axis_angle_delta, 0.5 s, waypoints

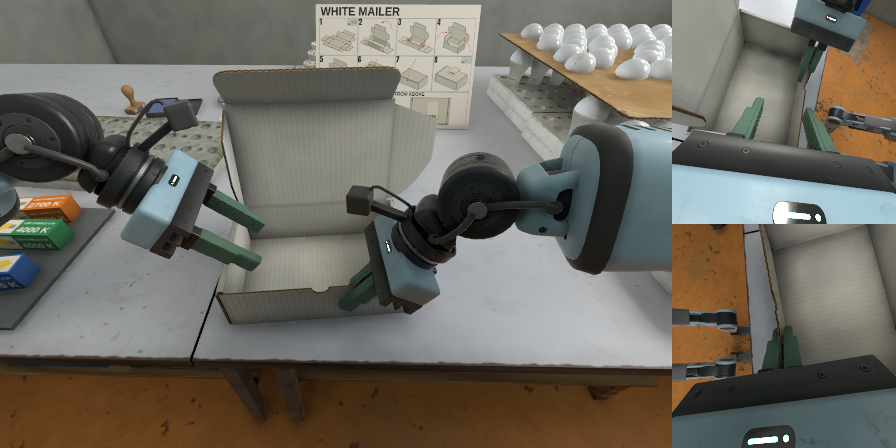R 467 15 797, -10 56 -82, 98 19 1, 3. L 486 139 877, 12 -71 -69, -98 -21 4, 55. Base. Head 6 44. Camera 243 9 1151, 72 8 -69, 10 -99 0

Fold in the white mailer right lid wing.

right position: 0.0 -0.1 0.0; rotation: 0.35 -0.89 -0.29 0.3; gripper: 0.0
left position: -3.4 -3.4 -6.0; rotation: 1.00 -0.04 -0.08 11.3
base: 0.0 0.0 0.0
head: 0.3 0.4
